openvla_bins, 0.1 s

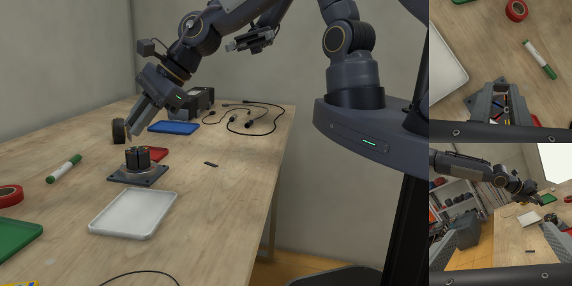R 95 -292 954, -30 38 -88, -91 17 38, 110. L -164 -35 666, -61 77 16, -56 -57 61, 19. Camera 319, 1 -94 -33

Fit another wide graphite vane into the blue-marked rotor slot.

128 128 128 128 128 128 255 129 128 131 118 138 131 31
